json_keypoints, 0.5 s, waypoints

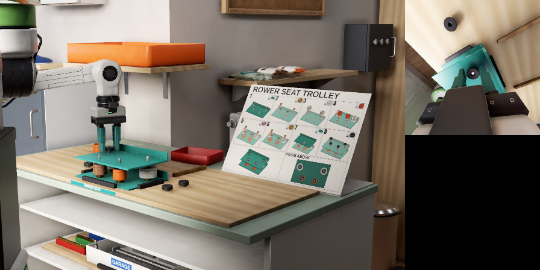R 751 -199 93, 0 0 -100, 39 -92 0, 35. Base. Camera -1092 -309 449, 98 -9 -17, -9 -100 0
{"arm": {"points": [750.3, -198.8, 212.5, 739.8, -173.7, 92.5, 761.3, -224.1, 92.6]}, "base": [0.0, 0.0, 0.000]}

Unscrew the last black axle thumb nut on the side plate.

{"arm": {"points": [750.7, -198.9, 212.4, 769.2, -178.9, 92.4, 732.2, -219.3, 92.4]}, "base": [-0.1, -0.4, 0.001]}
